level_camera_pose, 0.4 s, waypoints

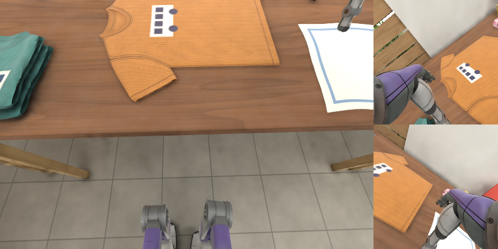R 261 196 329, 0 100 0, 0 0 100, 96, tips 15 -12 123, 21 106 124, 4 106 125, -13 107 122. L -214 151 341, 0 100 0, 0 0 -100, 96, tips 15 12 123, 21 -106 124, 4 -106 125, -13 -107 122. Base. Head 0 66. Camera 328, 0 91 41, 100 0 0
R565549332500600500500500600096t500500500i500500500m500500500r500500500 L447538335500600500500500400096t500500500i500500500m500500500r500500500 B500500500 E500500

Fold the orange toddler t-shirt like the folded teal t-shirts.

L446538335 B523474516
